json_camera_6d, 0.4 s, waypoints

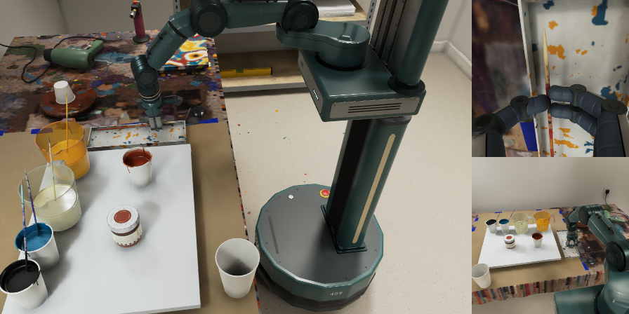R -247 -103 1288, 2 59 81, 13 80 -59, 0, tips 0 -8 108, 10 5 109, -10 5 109. Camera 1624, 1 -72 -69
{"arm": {"position": [-0.247, -0.103, 1.288], "rotation": [0.992, -0.110, 0.062, 0.125, 0.800, -0.586], "gripper": 0.000, "thumb": [0.000, -0.008, 0.108], "index": [0.010, 0.005, 0.109], "middle": [-0.010, 0.005, 0.109]}}

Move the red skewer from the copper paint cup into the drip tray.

{"arm": {"position": [-0.247, -0.091, 1.298], "rotation": [0.992, -0.110, 0.063, 0.126, 0.800, -0.586], "gripper": 0.001, "thumb": [0.000, -0.006, 0.106], "index": [0.010, 0.003, 0.108], "middle": [-0.010, 0.003, 0.108]}}
